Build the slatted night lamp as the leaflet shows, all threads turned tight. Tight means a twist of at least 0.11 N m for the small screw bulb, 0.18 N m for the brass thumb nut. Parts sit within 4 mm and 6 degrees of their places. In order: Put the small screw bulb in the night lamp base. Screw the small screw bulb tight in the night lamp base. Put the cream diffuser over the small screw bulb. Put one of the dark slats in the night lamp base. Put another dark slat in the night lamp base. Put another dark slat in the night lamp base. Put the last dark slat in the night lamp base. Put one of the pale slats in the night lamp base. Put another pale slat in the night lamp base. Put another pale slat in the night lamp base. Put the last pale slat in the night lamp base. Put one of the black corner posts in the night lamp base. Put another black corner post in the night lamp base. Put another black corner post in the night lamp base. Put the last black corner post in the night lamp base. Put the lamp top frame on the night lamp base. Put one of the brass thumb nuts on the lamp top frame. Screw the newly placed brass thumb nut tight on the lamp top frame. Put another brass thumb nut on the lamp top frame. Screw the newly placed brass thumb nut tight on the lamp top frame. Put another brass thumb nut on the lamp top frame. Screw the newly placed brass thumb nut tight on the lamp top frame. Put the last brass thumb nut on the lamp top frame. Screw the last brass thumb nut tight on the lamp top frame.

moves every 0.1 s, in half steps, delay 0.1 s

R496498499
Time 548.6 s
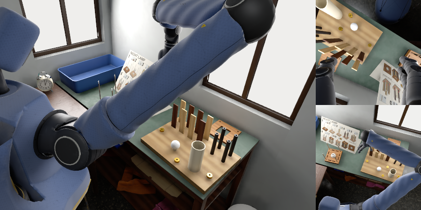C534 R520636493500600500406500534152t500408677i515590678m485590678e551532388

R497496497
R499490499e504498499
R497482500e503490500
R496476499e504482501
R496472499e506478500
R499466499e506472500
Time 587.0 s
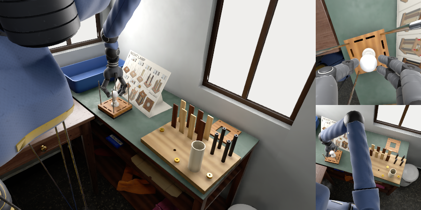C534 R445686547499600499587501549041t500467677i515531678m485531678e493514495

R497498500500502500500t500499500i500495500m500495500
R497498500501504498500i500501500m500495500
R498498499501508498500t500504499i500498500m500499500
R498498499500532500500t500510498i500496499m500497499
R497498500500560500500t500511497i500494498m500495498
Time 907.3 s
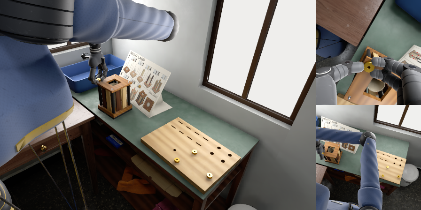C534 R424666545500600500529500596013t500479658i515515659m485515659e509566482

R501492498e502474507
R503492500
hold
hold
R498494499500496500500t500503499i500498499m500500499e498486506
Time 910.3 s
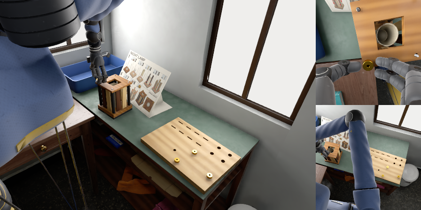C534 R424664546500600500565500424030t500473659i515525660m485525660e493511495

R496498499500398500500
R498496499500394500500
R498496499500394500500e454456505
R498498499499392502500
R500498497500398503500
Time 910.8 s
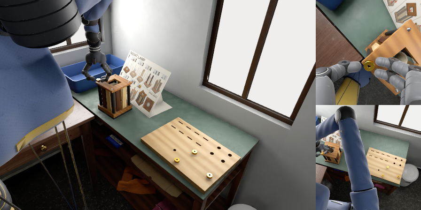C534 R424664546501600500597499523030t500473659i515525660m485525660e477495497

R500498497502412501500e497500500
R498496499500436500500e528522498
R500498497500466500500
R501498498
hold
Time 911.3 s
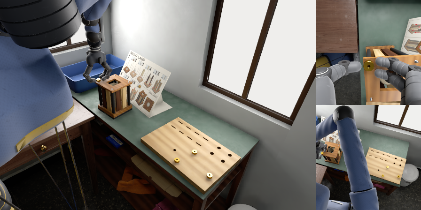C534 R424664546500600500574500567030t500473659i515525660m485525660e478495497

hold
hold
hold
hold
hold
R500500497t500506500i500495500m500495500e516518500
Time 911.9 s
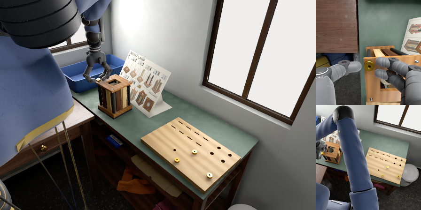C534 R424664546500600500575500567030t500473659i515525660m485525660e478495497

R501502498500502500500e521524500
Ri500495500m500495500e516518500
R498498499500502500500t500499500i500495500m500495500
Rt500497500i500495500m500495500
R498498499500502500500t500498500i500495500m500495500
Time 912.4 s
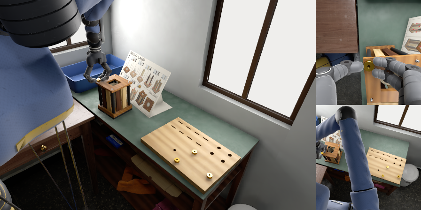C534 R424665546500600500576500565019t500477659i515519660m485519660e481498497

R498498499500504500500i500500501m500495500
R498498499500508500500i500501500m500495500
R498498499500532500500t500502499i500499499m500500499
R498498499500560500500t500504499i500497499m500499499
R498498499500584500500t500506498i500495498m500498498
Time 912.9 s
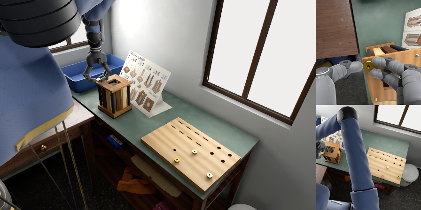C534 R424665546500600500586500551017t500476658i515517660m485515660e483500496

R497498500500598500500
R498498499500604497500i500496499m500496499
R498498499500604497500t500504499m500496499
R498498499500604500500e529550493
R498498499500604500500
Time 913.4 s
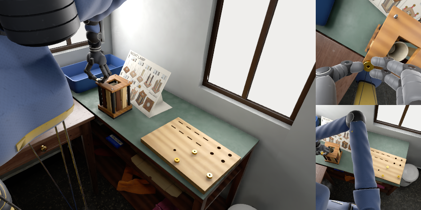C534 R424665546500600500592500460014t500478658i515515660m485514660e494513495

R498500499500602500500
R498500499498600499500
R500498500498600499500
R498500499498600499500
R498500499501602498500e519550490
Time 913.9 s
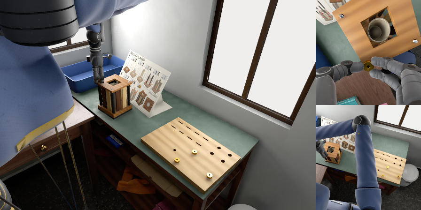C534 R424665546500600500520500402013t500478659i515515660m485514660e502526492

R501498498501600498500
R500498497500602500500
R498500499498600499500e507542492
R498500499498600499500
R498500499500600500500
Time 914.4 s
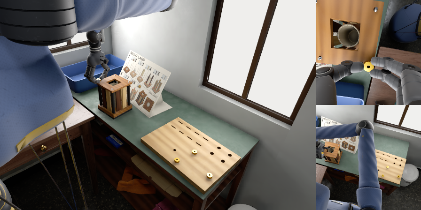C534 R424665546500600500424500435013t500479659i515515660m485514660e507541489

R500498497500598500500
R500498497500596500500e508538491
R498500499500596500500
R498498499500596500500
R498498499500596500500
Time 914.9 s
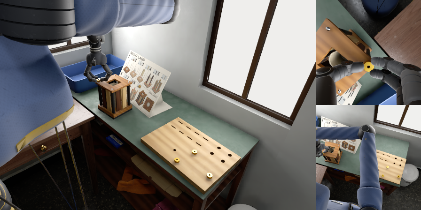C534 R424665546500600500401500512013t500479658i515515660m485514660e509550487

R498500499498596499500e501528493
R498500499498598499500
R498498499500596500500
R498498499500592500500
R498500499500588500500e498508499
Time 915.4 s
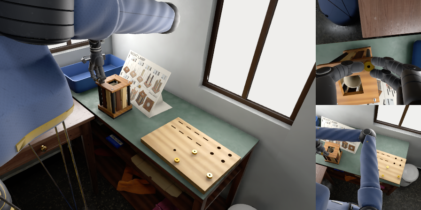C534 R424665546500600500449500586013t500479658i515515660m485514660e509559484

R497500500500586500500e497496503
R497498500500580500500e498474509
R498498499500568500500e495454515
R498498499500542500500e495462512
hold
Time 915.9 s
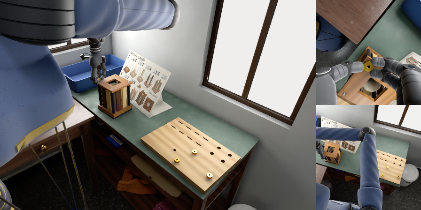C534 R424665546500600500520500598013t500479659i515515660m485514660e509553486

hold
hold
R498496499500498500500t500502499i500498499m500498499e496490505
R498494499500490500500t500501500i500499500m500499500e498476506
R498494499500466500500t500498500i500502500m500502500e496472507
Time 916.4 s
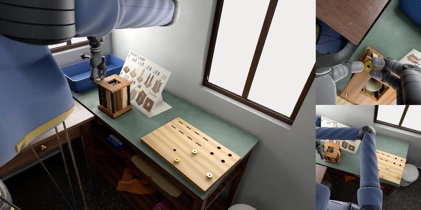C534 R424665546500600500518500598014t500478659i515515661m485514660e509550487

R498496499500440500500t500497500i500503500m500503500
R497496497500418500500t500496500i500504500m500504500
R496496499502406501500t500495500i500507500m500508500e496462507
R496498499502402501500t500498500i500507499m500507500
R498498499500404500500t500501500i500504499
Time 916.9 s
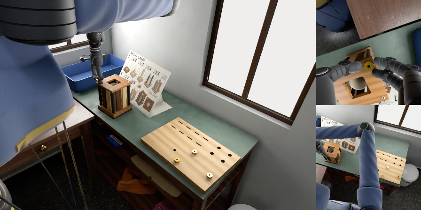C534 R424665546500600500445500584027t500473659i515523661m485522660e507541489

R498498499500402500500e489460509
R497496500500400500500i500499500
R497498497500400500500
R497498497500398500500
R497496500500398500500e477450512
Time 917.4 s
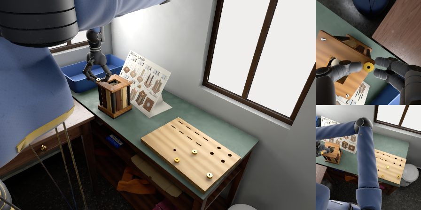C534 R424665545500600500401500514026t500475659i515524660m485524661e505532491

R497498500500400500500
R498496499500398500500e479450509
R498498499500398500500
R498498499500400500500e475454508
R498498499502398501500
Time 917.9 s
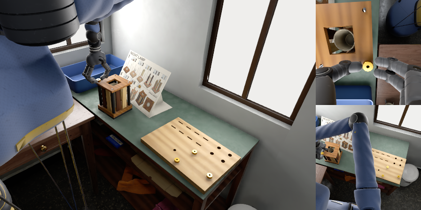C534 R424665546501600500439500421026t500475659i515523660m485524661e496516494

R497496497502394501500e464452508
R498498499500394500500
R498498499500394500500e457452508
R498498499500396500500
R497496497500394500500
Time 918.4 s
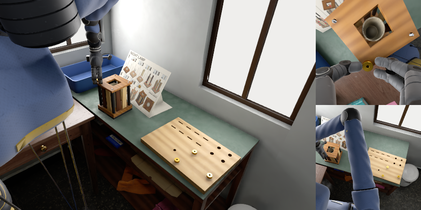C534 R424665546501600500535500406026t500475659i515523660m485524661e485502496

R498496499500396500500e451456505
R498498499502394501500
R498498499500398503500e448462503
R500498497499406502500
R500496497500416500500e462480502
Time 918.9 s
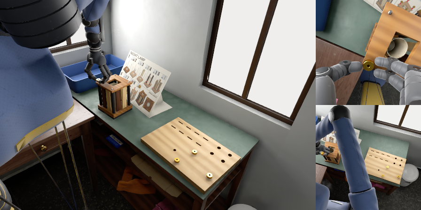C534 R424665546500600500597500476026t500475659i515523660m485524661e470490497

R500498497500422500500e496502502
R500498500502422501500e504506501
R500498500502420501500e504506501
R498498499500422500500e520518501
R500496497500426500500e540528500
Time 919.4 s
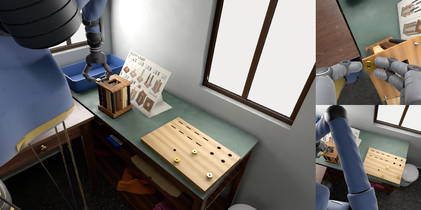C534 R424665546500600500591500542026t500475659i515523660m485524661e468489497

R500498497500446500500e533522499
R498498499500476500500
hold
hold
Rt500501500i500499500m500499500
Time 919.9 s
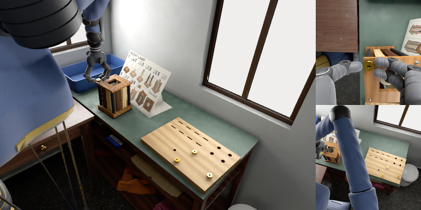C534 R424665546500600500573500568026t500475659i515523660m485524661e474492497

R498500499t500505500i500495500m500494500e516514500
R498502499e523524501
R500502500500502500500t500504500i500495500m500494500e524522500
Rt500499500i500495500m500494500e518520500
R498496499501502498500i500495500m500494499
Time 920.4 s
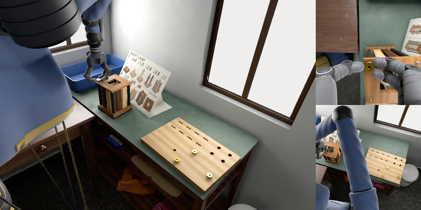C534 R424665546500600500574500567016t500478659i515517660m485517661e478496497

R498498499500508500500i500495500m500499499e493500502
R497498497500532500500t500502499i500500499m500499499
R497498497500560500500t500504498i500499499m500498499
R498498499500584500500t500505497i500498498m500496498
R498498499500600500500t500504498
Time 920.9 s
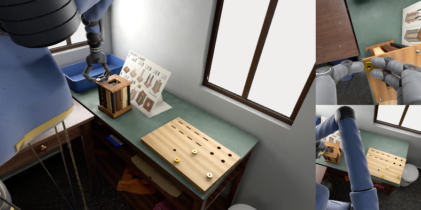C534 R424665546500600500592500540014t500479658i515516660m485516660e480498497

R498498499500604500500t500505498i500496498m500495498
R498496499498606499500
R498498499500604497500i500497499e534550495
R498498499500606497500
R497498497500604500500
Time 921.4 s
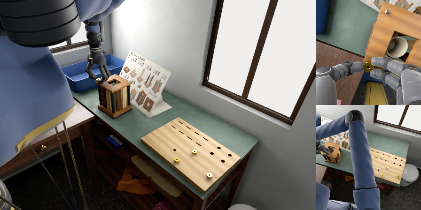C534 R424665546500600500584500446013t500479658i515515660m485515660e493511495

R498498499500604500500
R500498497500600500500
R498498499500600500500
R497498497498600499500e514544496
R497498497498600499500
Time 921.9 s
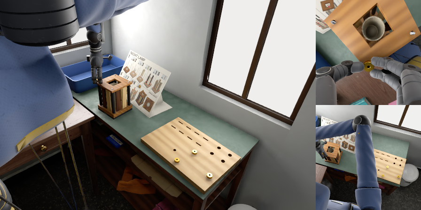C534 R424665546500600500493500400013t500479659i515515660m485515660e503528492

R497498497500602497500
R498498499501600498500
R498498499500598500500e513542490
R497498497500600500500
R498498499498602499500
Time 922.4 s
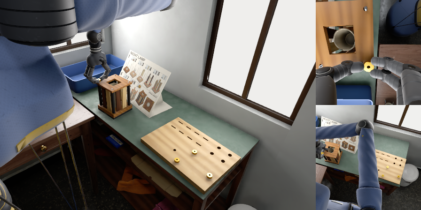C534 R424665546500600500420500440013t500479658i515515660m485515660e506538489

R497498500500600500500
R496498499500596500500e504538493
R497498500500596500500
R497498500498596499500
R497498500498598499500
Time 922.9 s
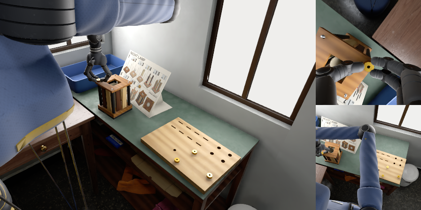C534 R424665546500600500407500538013t500479658i515515660m485515660e509551486

R497498500501596498500e501532493
R497498500501596498500
R497498500500598500500
R497498500500596500500e497528495
R497498500498590499500e496502502
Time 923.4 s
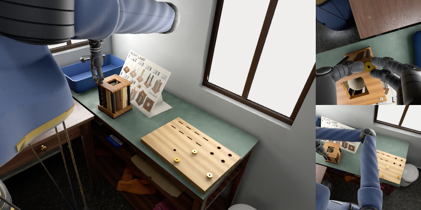C534 R424665545500600500465500594013t500479658i515515660m485515660e509558484

R497498500498580499500e495462512
R497498500500558500500e497454513
R499498502500526500500
hold
hold
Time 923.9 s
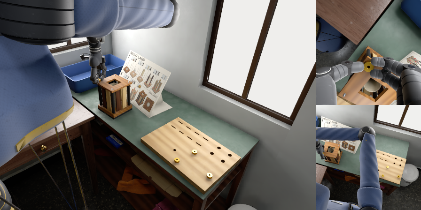C534 R424665546500600500516500599013t500479658i515515660m485514660e509553486

R498496499500498500500t500503499m500497499e500484503
R498494499500490500500t500501500i500499500m500499500e500470506
R498492499500464500500t500499500i500501500m500501500e500470506
R498494499500438500500t500498500i500502500m500502500e498474506
R497496500500418500500t500497499i500503499m500504499
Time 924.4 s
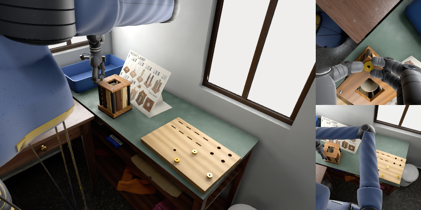C534 R424665546500600500498500600015t500478659i515516661m485515661e508549487

R496496499500406500500t500496499i500504499m500505499e492464509
R497498497500400500500t500495500i500506500m500508500
R498498499500398500500t500499500i500505500m500506500e488460511
R498498499500398500500t500501500m500503500
R497496500500400500500t500502500e487458510
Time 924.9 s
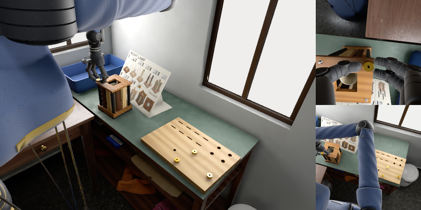C534 R424665546501600500420501560027t500473659i515522660m485523660e506539489

R497498497500400500500
R497498497500400500500t500501500
R498498499500400500500e481454510
R498498499499400502500
R497496500500400500500e479450509
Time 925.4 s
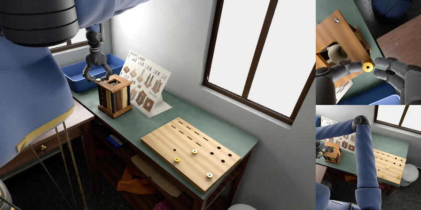C534 R424665545500600500408500460026t500475658i515523660m485524660e501524493

R497496500502400501500
R498498499500400500500e468452510
R498498499500400500500
R497496497500396500500
R498498499500394500500e465454507
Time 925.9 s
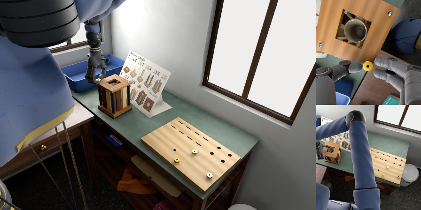C534 R424665546501600500471500404026t500475658i515523660m485524660e494513495

R497498497500396500500
R498496499500394500500e455452506
R498498499500396503500
R498498499500396503500e452454504
R500498497500394500500
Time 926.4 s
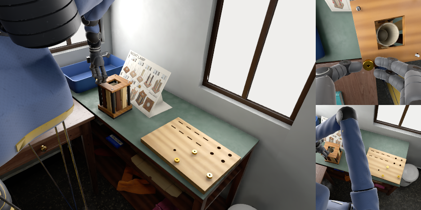C534 R424665546500600500572500431026t500475658i515523660m485524660e479497497

R498496499500398500500
R498498499502410501500
R500498497502418501500e470482501
R500496497500422500500e483494501
R498496499500422500500e499504502
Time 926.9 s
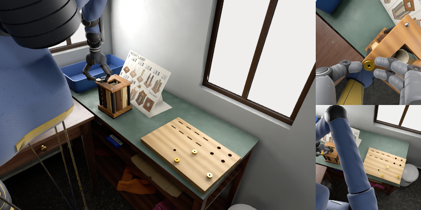C534 R424665545500600500600500509026t500475658i515523660m485524660e468489497

R500498500500422500500e517516502
R500498500500424500500e534524500
R498498499502428501500e543530500
R500498497500452500500e530522499
R498498496500480500500
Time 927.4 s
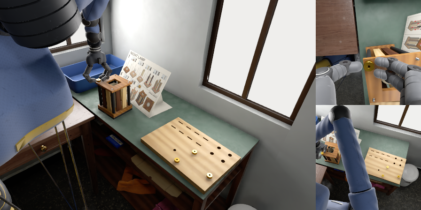C534 R424665546500600500576500565026t500475658i515523660m485524660e473492497

R497498497
hold
Rt500502500i500498500m500497500
R500500500t500505500i500495500m500495500e507512501
R500502500m500495500e514520502
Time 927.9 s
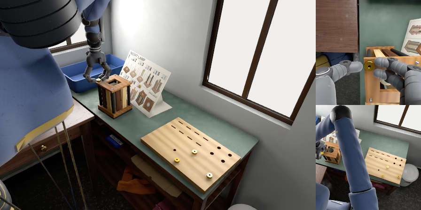C534 R424665546500600500573500568022t500477658i515521660m485521660e475494497

R500502500500502500500t500504500i500495500m500495500e520524501
R500498500500504500500t500498500i500495500m500495500e521522500
Ri500495500m500495500e510514501
R498498499500504500500i500495500m500495500e496502502
R497498497500526500500i500501500m500495500e502508501
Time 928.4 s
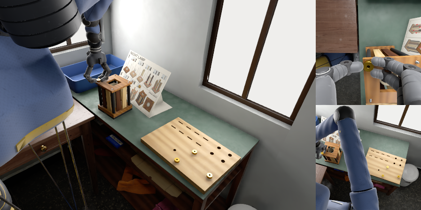C534 R424665546500600500575500567016t500477659i515515660m485515660e479497497

R497498497500556500500t500503499i500499499m500499499
R497498497500582500500t500505498i500498498m500498498
R497498497500598500500t500505498i500496498
R498498499500604500500m500496497
R498498499498606499500t500505499i500496499m500495498
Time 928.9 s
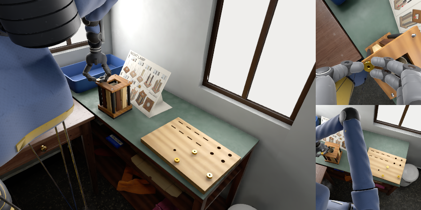C534 R424665546500600500600500506014t500479658i515515660m485515660e486503496

R498498499498606499500
R498498499500608497500e535552493
R498500499500606497500
R498500499500602500500
R498498499500600500500
